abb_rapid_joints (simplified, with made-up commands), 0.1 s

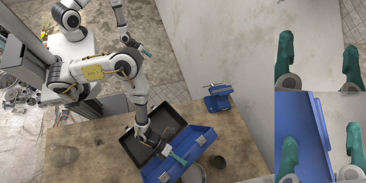R joints 6 65 -39 110 12 -59 -55, 459 -559 321, 68 -71 -19, 10 -17 98, 71. L joints 37 66 31 124 -30 -34 53, 455 91 198, 61 -46 -64, -51 38 -77, 72. Torso joints 926. Camera 315 -476 949, 4 39 -92, 98 -19 -4
T_ROB_R: MoveAbsJ [6.1,64.9,-38.9,110.1,12.4,-58.5,-55.2], v10, fine, tool0;
T_ROB_R: g_MoveTo 70.8;
T_ROB_L: MoveAbsJ [36.9,65.7,31.3,124.4,-30.1,-34.1,53.2], v10, fine, tool0;
T_ROB_L: g_MoveTo 72.0;
Set_torso [926.2];

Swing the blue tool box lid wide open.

T_ROB_R: MoveAbsJ [1.9,58.1,-40.0,121.8,9.1,-59.1,-54.7], v500, fine, tool0;
T_ROB_R: g_MoveTo 71.7;
T_ROB_L: MoveAbsJ [37.0,65.8,31.3,124.4,-30.2,-34.2,53.2], v10, fine, tool0;
